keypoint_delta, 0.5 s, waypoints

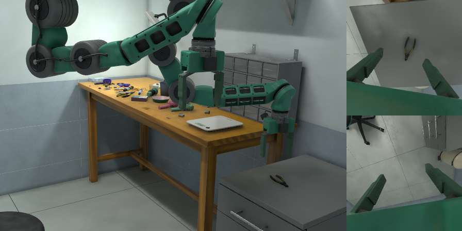R 82 241 1038, 0 100 0, 86 0 51, 104. L 422 531 1457, 0 100 0, 96 0 27, 104. Base. Camera 1254, 1 26 97, 100 -3 0

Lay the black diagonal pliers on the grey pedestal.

done
